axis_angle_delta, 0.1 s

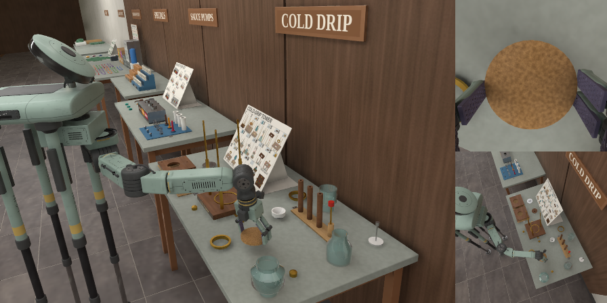R 823 -296 71, 11 14 -99, 80 -60 0, 97. Base. Camera 808 -1427 854, -5 93 -38, 100 2 -7

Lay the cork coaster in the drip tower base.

position: -0.4 3.5 3.4; rotation: 0.31 0.04 -0.95 1.6; gripper: 8.7
base: 0.0 0.0 0.0
